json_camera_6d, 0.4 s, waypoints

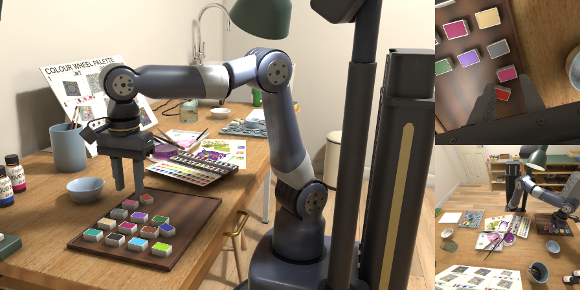R -189 88 823, 2 95 33, -94 -10 33, 37. Base. Camera 402, -1 -95 -32
{"arm": {"position": [-0.189, 0.088, 0.823], "rotation": [-0.341, 0.311, -0.887, -0.940, -0.097, 0.327], "gripper": 0.037}, "base": [0.000, 0.000, 0.000]}

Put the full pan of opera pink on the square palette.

{"arm": {"position": [-0.192, 0.099, 0.821], "rotation": [-0.310, 0.309, -0.899, -0.951, -0.085, 0.298], "gripper": 0.037}, "base": [0.000, 0.000, 0.000]}
